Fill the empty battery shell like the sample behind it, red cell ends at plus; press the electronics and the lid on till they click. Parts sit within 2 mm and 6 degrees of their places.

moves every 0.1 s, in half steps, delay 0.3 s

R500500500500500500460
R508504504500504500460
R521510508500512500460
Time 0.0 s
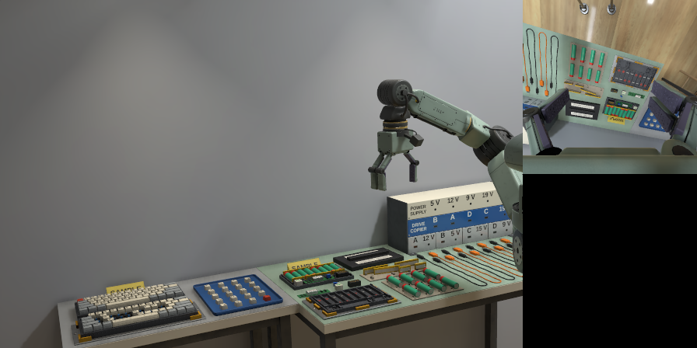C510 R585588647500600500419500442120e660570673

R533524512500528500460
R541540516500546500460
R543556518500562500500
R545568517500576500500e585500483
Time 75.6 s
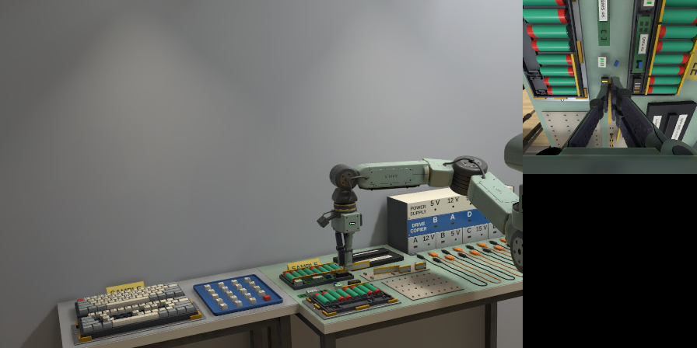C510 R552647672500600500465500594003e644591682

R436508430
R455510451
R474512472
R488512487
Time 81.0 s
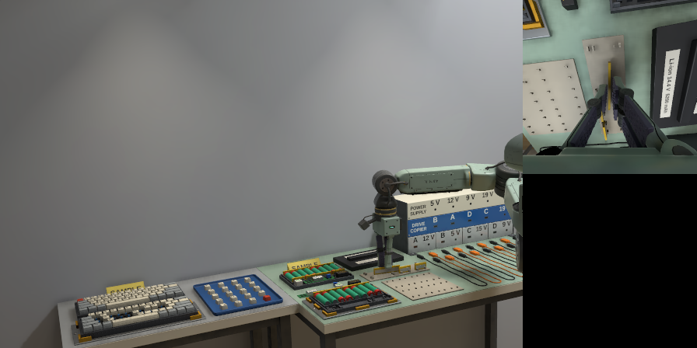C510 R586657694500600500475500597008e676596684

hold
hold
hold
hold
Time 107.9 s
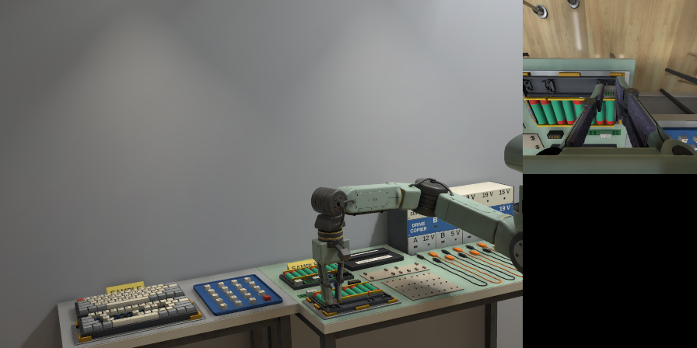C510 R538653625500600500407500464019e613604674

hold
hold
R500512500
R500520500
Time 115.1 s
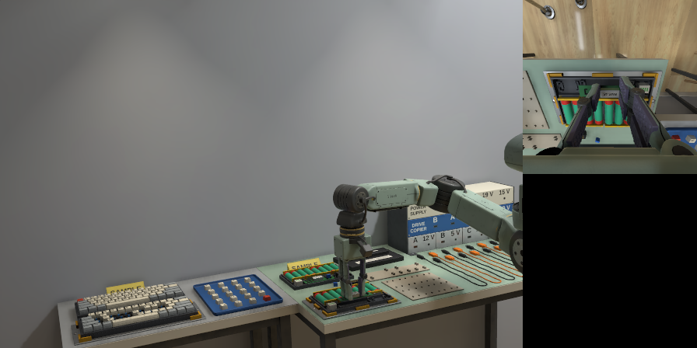C510 R553652630500600500406500465031e627604681

R500516500
R500512500
R500512500
R500514500
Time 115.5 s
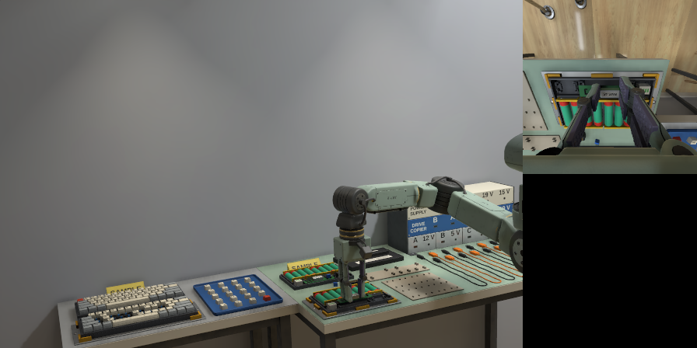C510 R552654630500600500406500465031e627605681

hold
hold
hold
R500514500
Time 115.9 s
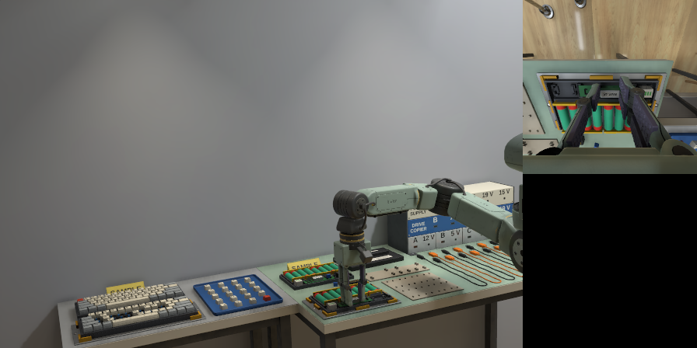C510 R552656630500600500406500465031e627606681

R500522500
R500526500
R500530500
hold
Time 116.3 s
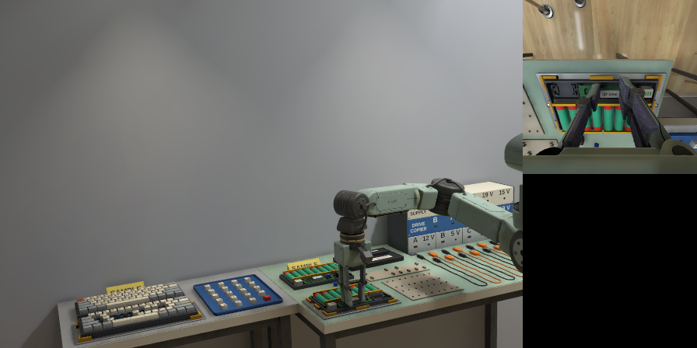C510 R553656630499600500406499465031e627606681

R501528502
hold
hold
hold
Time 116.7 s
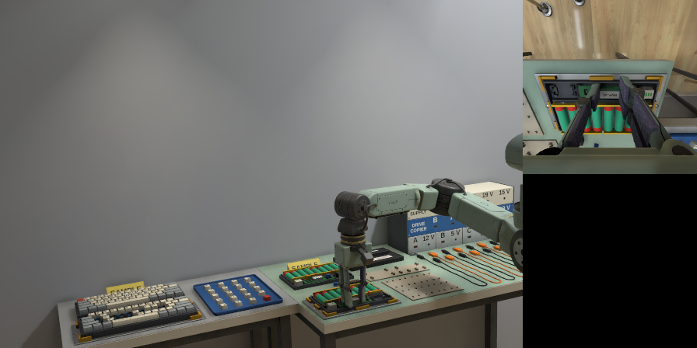C510 R553657630499600501406499465031e627606681

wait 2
R500512500
R500502500499500496510
R500500500499500498506
R500498500
hold
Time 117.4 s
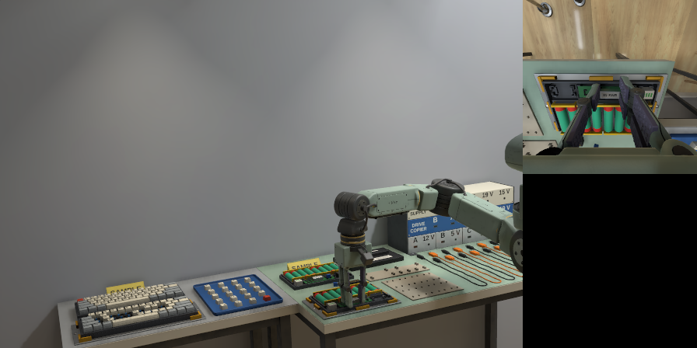C510 R553657630500600500407500465031e627606681

R501500502
R501492502
R501484502
R500486500
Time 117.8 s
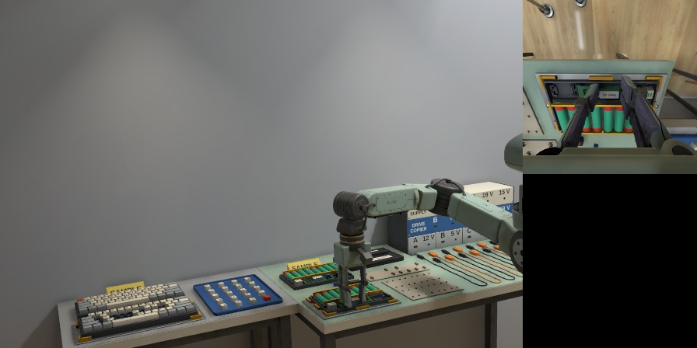C510 R552657630500600500407500464036e626606681

hold
hold
R500500500500500500475
hold
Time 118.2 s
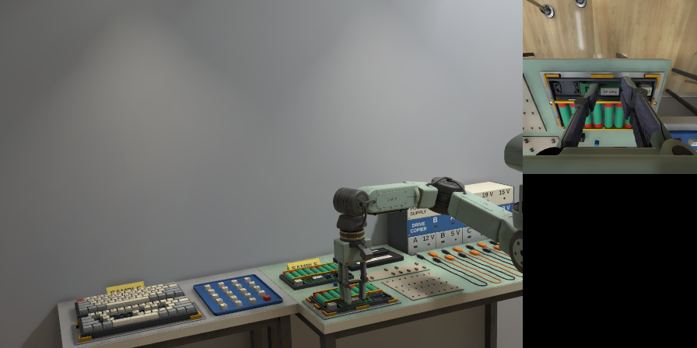C510 R553655630500600500406500465037e627605681

hold
hold
hold
hold
hold
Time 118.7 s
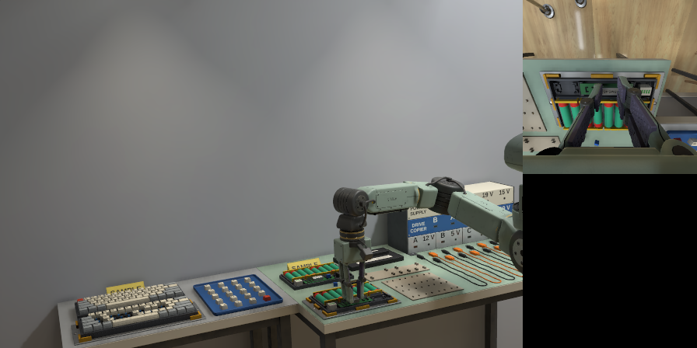C510 R553655630500600500406500465016e627605681

R500506500
R500510500
hold
hold
R500514500
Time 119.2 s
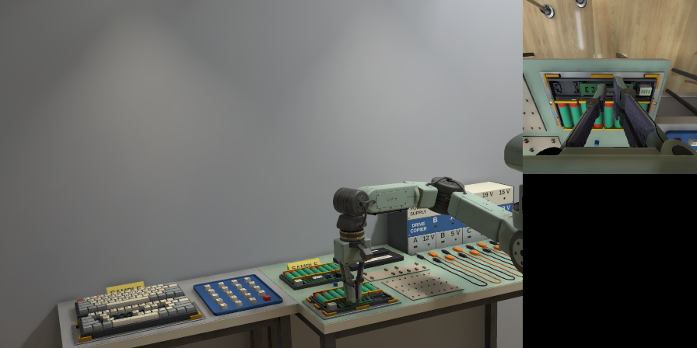C510 R553655630500600500406500465012e627605681

R500524500
R500530500
R500536500
hold
hold
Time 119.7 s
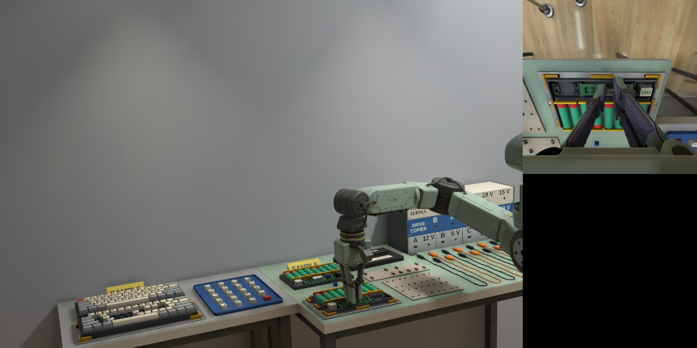C510 R553655630499600500406500465012e627605681

R500526500
R500518500
R500512500
R500506500
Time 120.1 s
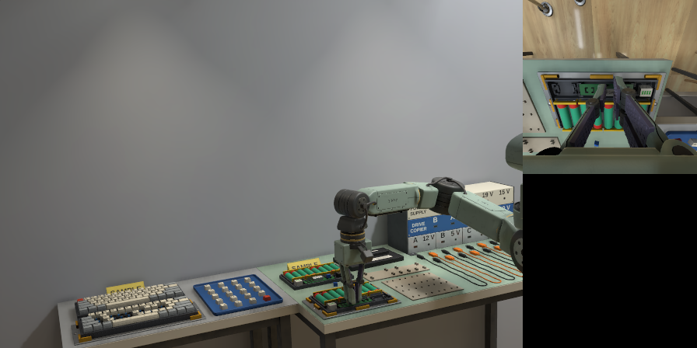C510 R553656630499600501406500465012e626605681

hold
hold
R500502500
R500500500
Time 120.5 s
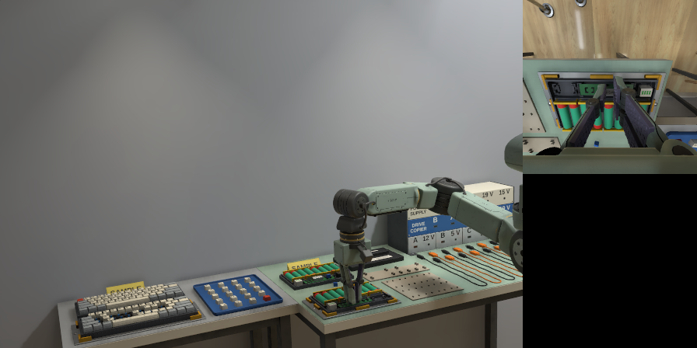C510 R552655630500600500406500465012e627605681

R500498500
hold
R500488500
R499478503500498500500
R497476516500488500500
R496482535500474500500
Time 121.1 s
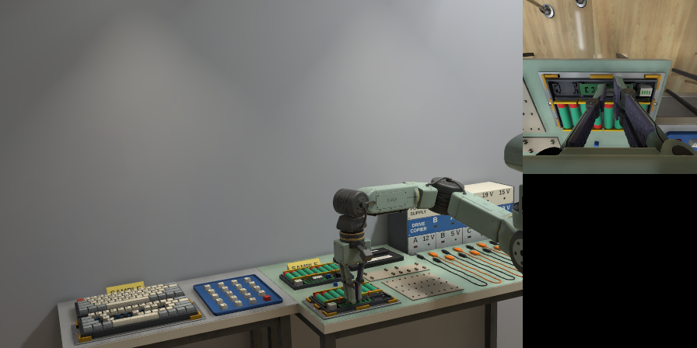C510 R553655630500600500406500465012e627605681

R494488559500458500500
R489492577500442500500e524500509
R487498590500432500500e528492508
R487500597500428500500e523498507
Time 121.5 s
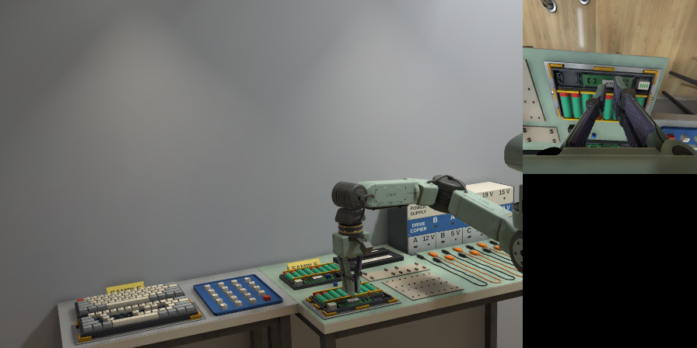C510 R552650635500600500412500452012e629604682

R485504599500428500500
R487508597503430501500
R488514588503438501500
R490518573502450499500
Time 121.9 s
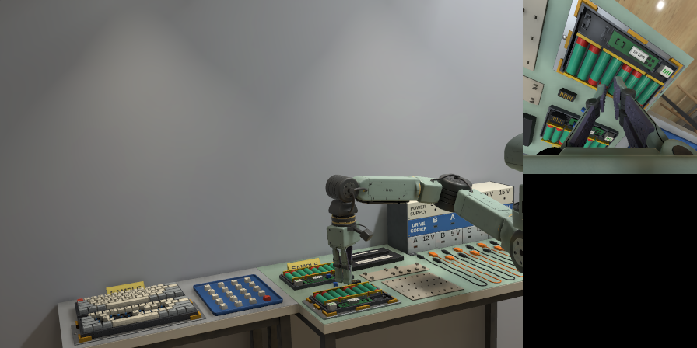C510 R549650652500600499440500420012e633604683

R493522551502470499500
R496520527501486502500
R498516513
R499512503
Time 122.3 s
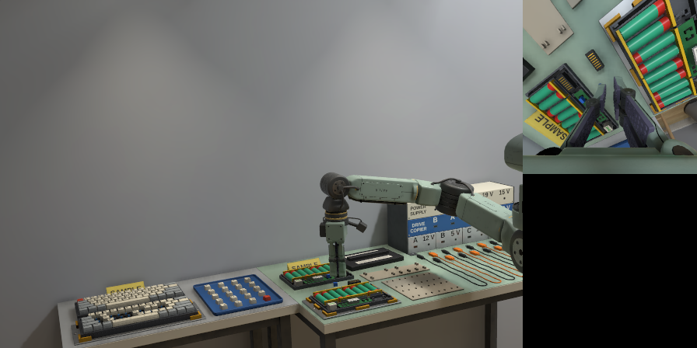C510 R547652671500600499481500402012e634608684

hold
hold
hold
R500506500502496499500
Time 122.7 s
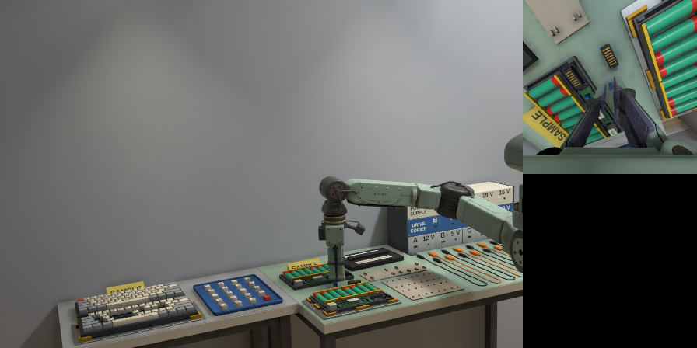C510 R546656675500600499487499401012e635610684

R500514500502490499500
R500516500500490500500
R502516499
R502514499
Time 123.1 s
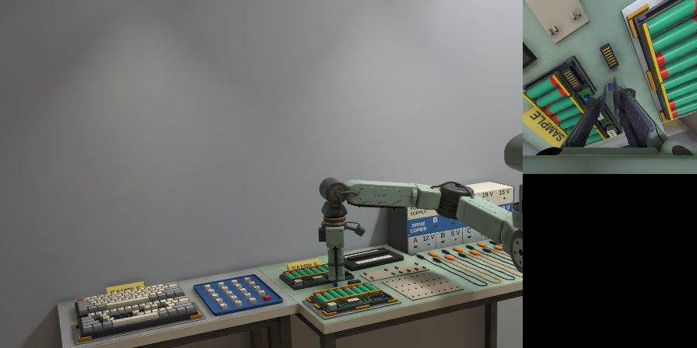C510 R546657675500600500491500400012e635610685

R500512500
hold
R500504500500500500488
hold
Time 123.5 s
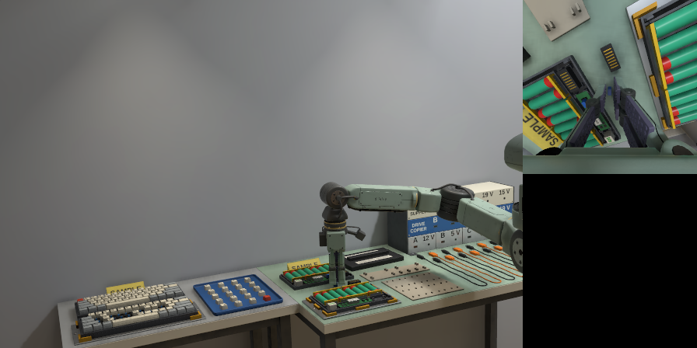C510 R546660675500600500493500400012e635612685

hold
hold
hold
hold
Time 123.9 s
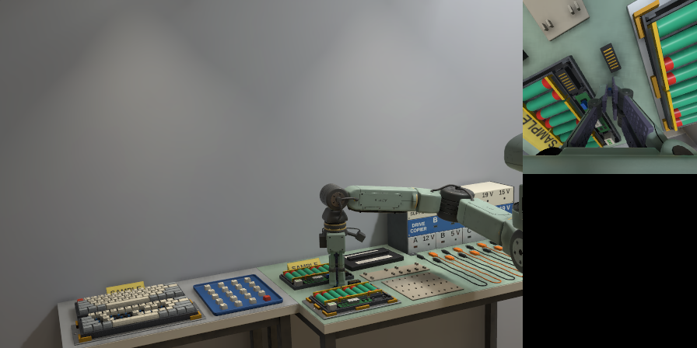C510 R546661675500600500493500400006e635612685

hold
hold
R500496500
R499480498
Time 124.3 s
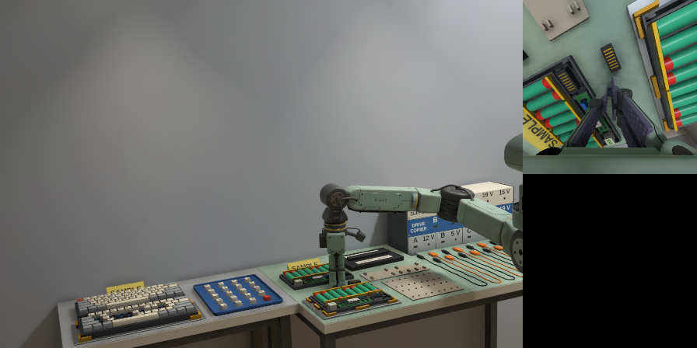C510 R546661675500600500493500400005e635612685

R501462496500498500500
R508454479500492500500
R518460457500484500500
R528470428499476498500
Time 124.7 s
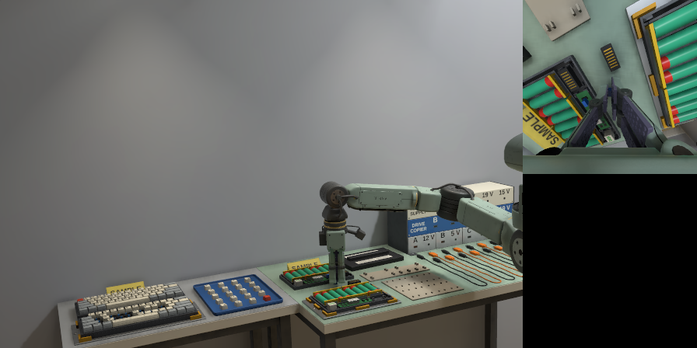C510 R546657674500600500493500400005e635610685

R535478405499468498500
R539488393499464498500
R542496394499466498500
R537504406497470499500
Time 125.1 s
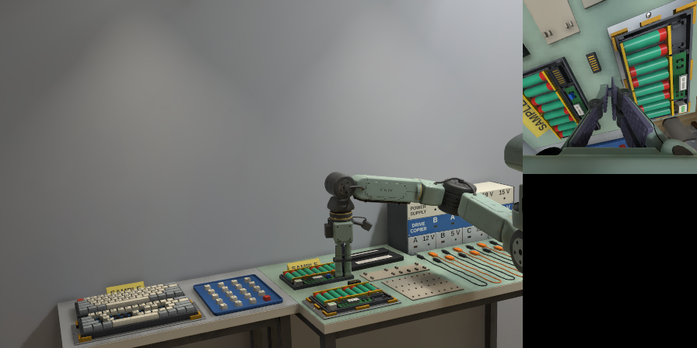C510 R552650660500600501510501401005e637607685

R531508419497476499500
R522512445497486499500
R512514467498492501500
R506514486
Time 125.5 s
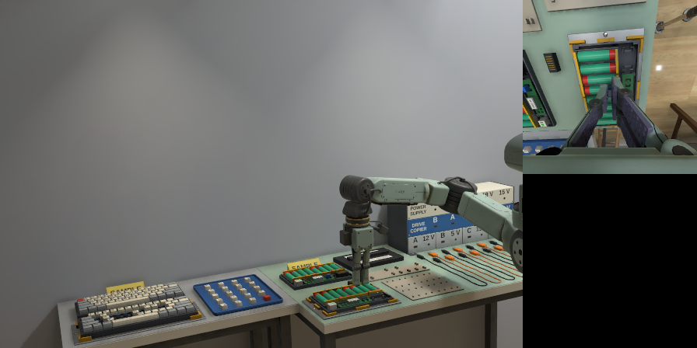C510 R560650640500600501532501405005e636607684

R501510496
hold
R500502500
hold
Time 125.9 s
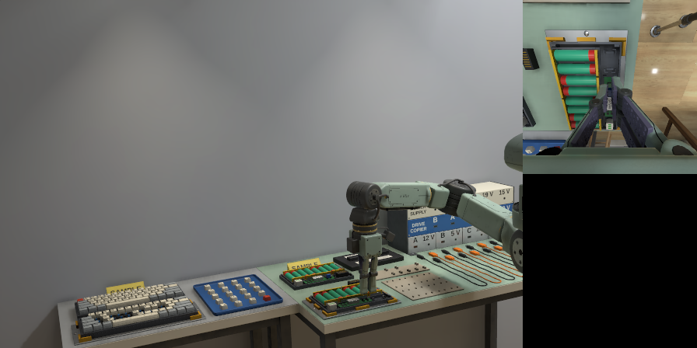C510 R562652635500600500535500406005e636608684

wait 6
R500506500504500501500
R500512500506500500500
R500514500504500501500
R501512502
R501512502
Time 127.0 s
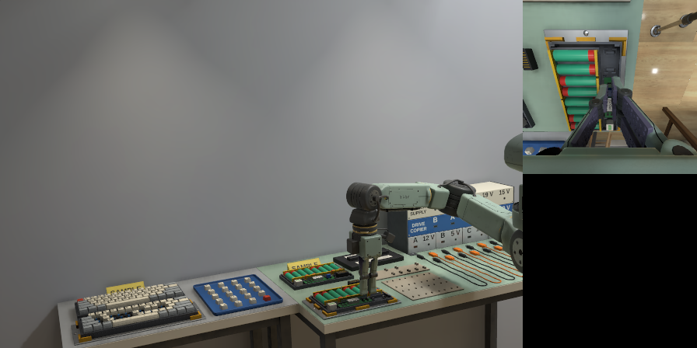C510 R562653636499600501535501406005e636608684

R500512500
hold
hold
hold
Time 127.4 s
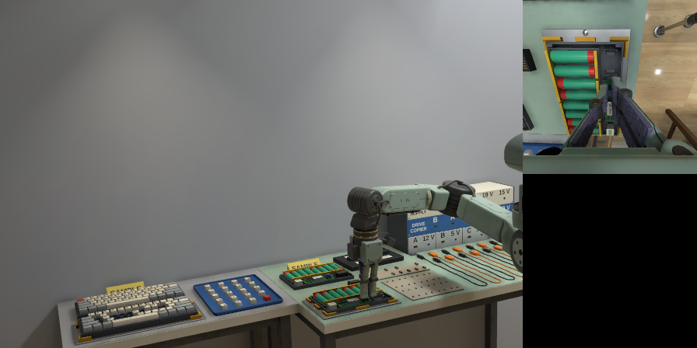C510 R562656636499600503535503406005e636609685

hold
hold
hold
hold
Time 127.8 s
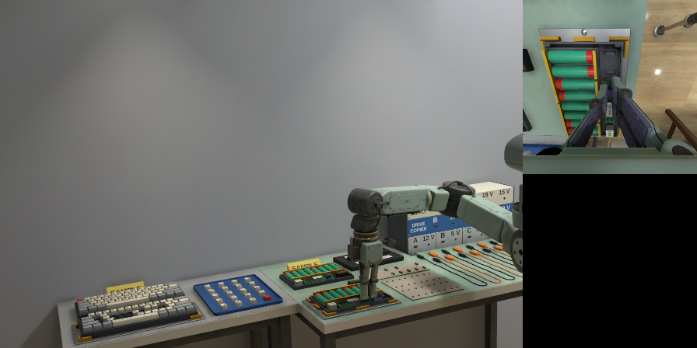C510 R562656635499600503535503406005e636609685

R500512500
R500520500
R500524500
R499528503
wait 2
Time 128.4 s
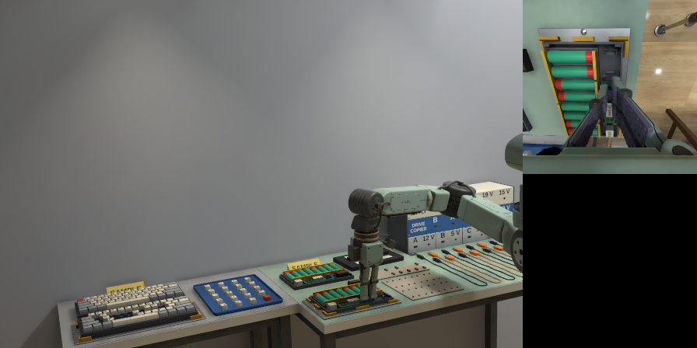C510 R562657635498600503535503406005e636609685

R500514500
R500500500
R500498500
R500496500
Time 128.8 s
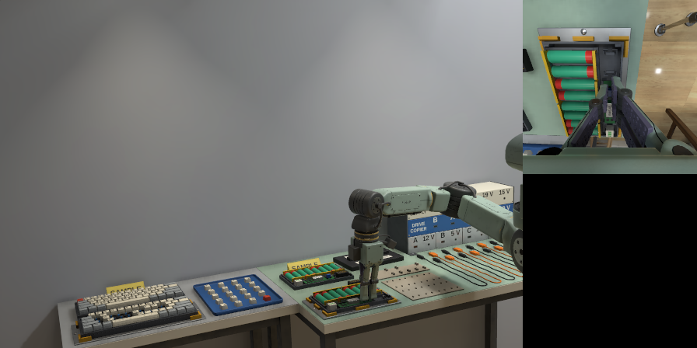C510 R562657635498600503535503406005e636610685

hold
hold
hold
R500500500
R500502500500500500510
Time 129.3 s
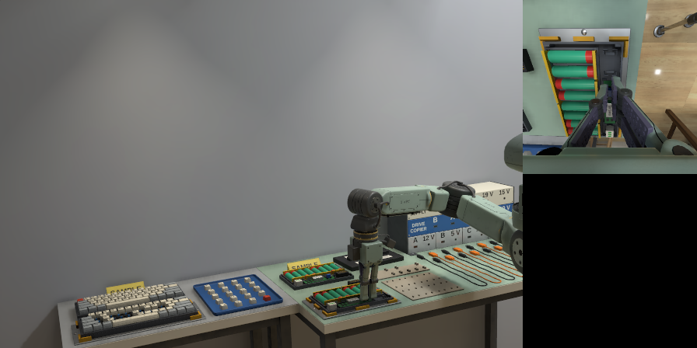C510 R562657635499600503535503406005e636609685

R500502500500500500504
R500498500
R500484500
R499468504500504500533
R499468517500520500500
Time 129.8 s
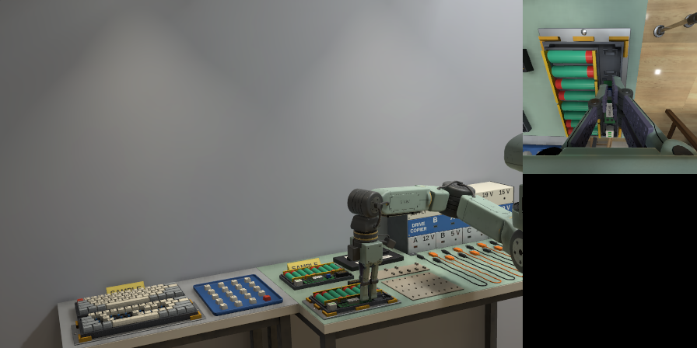C510 R562657635499600503535503406009e636609685

R498478532500542500500
R497486549498568501500
R495492563499586503500
R496496573499596503500
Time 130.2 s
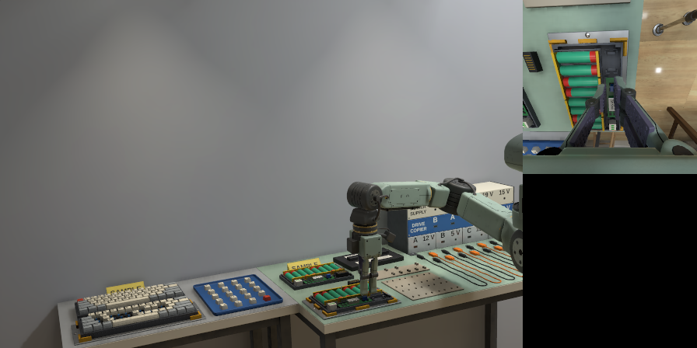C510 R561651638499600503525503403019e637605684

R495500577498598501500
R495502577498598501500
R496506573498594501500
R496510566500582500500
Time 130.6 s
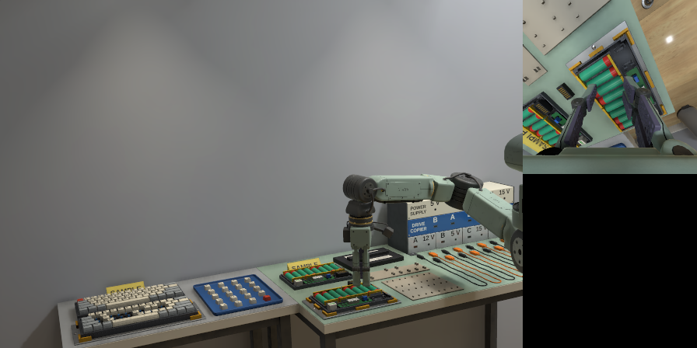C510 R560649652500600502462501408043e644602685

R496514560500566500500
R497516545501546502500
R498518526501522502500
R499516511502508499500
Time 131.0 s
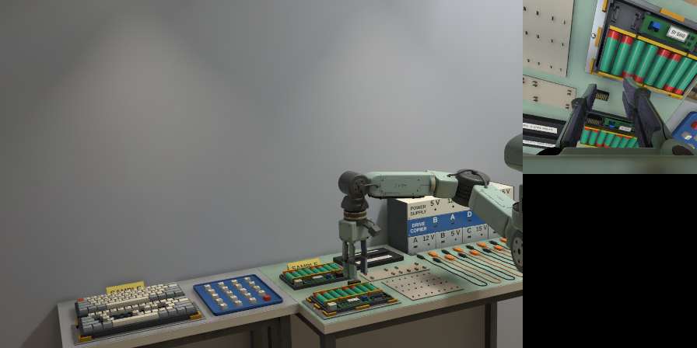C510 R560651665501600500417500444043e647601685

R499512503
R500506500500500500500
hold
hold
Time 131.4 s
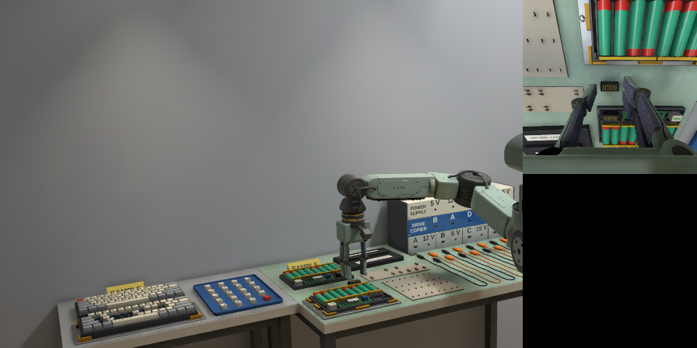C510 R559655672500600500406501465043e648602686

hold
R500506500
R500512500
R500516500
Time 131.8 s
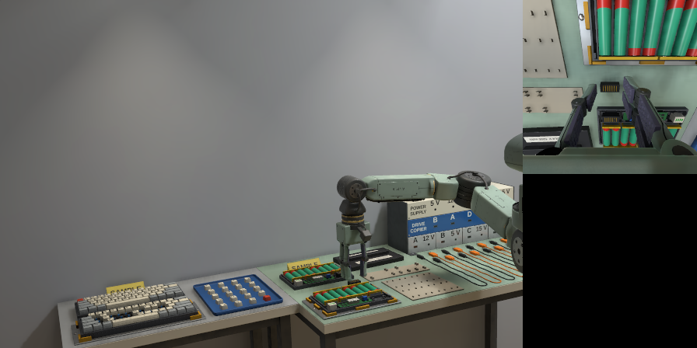C510 R559655672500600500406500465043e648602686

R500514500
R502512499
R502510499
R500508500
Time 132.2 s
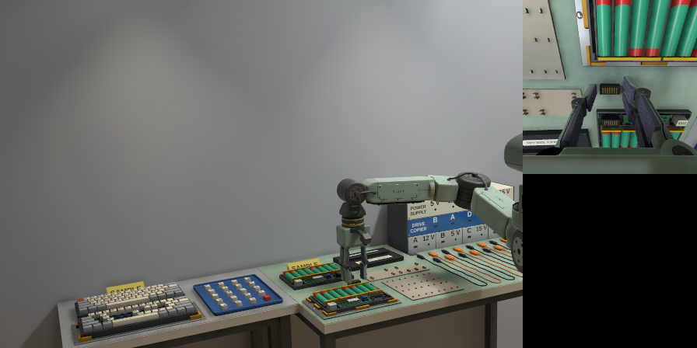C510 R559658672500600500406500465043e648603686

R500504500500500500483
hold
R500500500
hold
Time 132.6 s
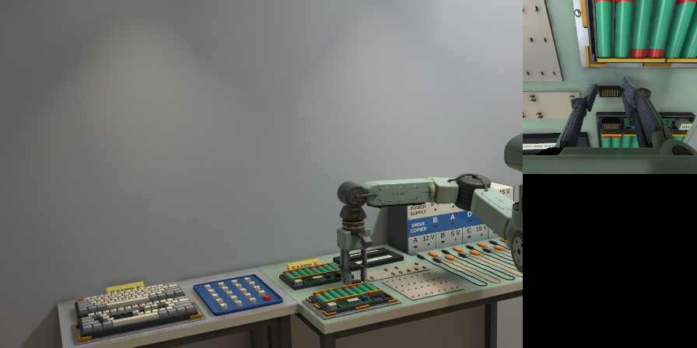C510 R559659672500600500406500465043e648605686

hold
hold
hold
hold
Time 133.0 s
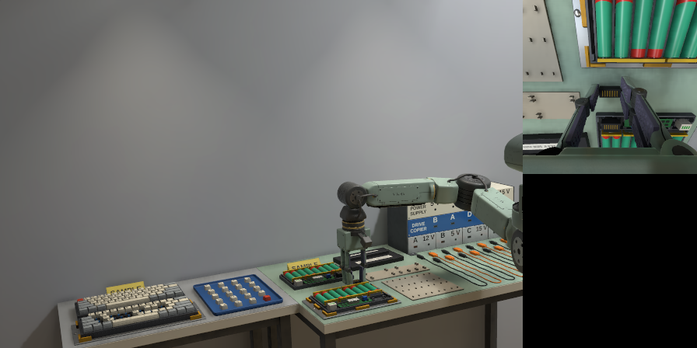C510 R559660672500600500406500465035e648605686

R500496500
R500480500
R501462496
R509454474
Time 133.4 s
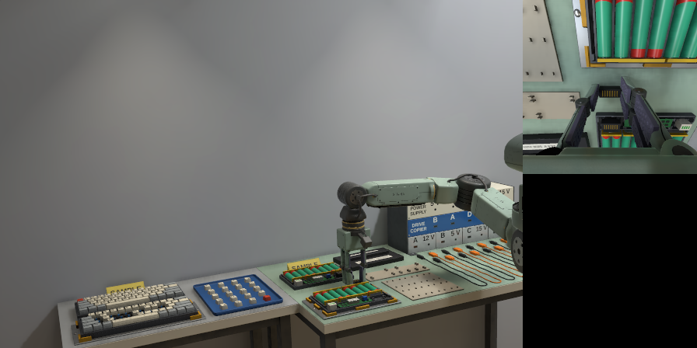C510 R559660672500600500406500465035e648605686

R519456448
R532466414
R540480389
R540494389
